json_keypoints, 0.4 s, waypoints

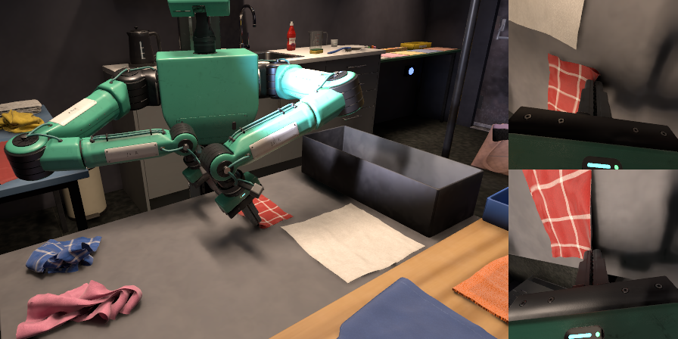R 343 -16 26, -18 45 -88, 31 -82 -48, 2. L 534 50 25, -16 44 -88, 31 -83 -47, 2. Base. Camera 1364 -138 534, -90 20 -40, 23 97 -2
{"right": {"points": [364.0, -70.0, 131.4, 339.6, -7.0, 31.5, 346.4, -25.3, 20.8]}, "left": {"points": [553.5, -2.3, 131.2, 537.5, 40.9, 19.8, 530.7, 59.4, 30.2]}, "base": [0.0, 0.0, 0.000]}

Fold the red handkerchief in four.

{"right": {"points": [363.3, -67.9, 132.5, 338.9, -4.5, 32.7, 346.8, -25.5, 20.7]}, "left": {"points": [554.3, 0.1, 131.6, 538.8, 40.8, 19.0, 530.8, 62.8, 31.2]}, "base": [-0.2, -1.0, 0.000]}
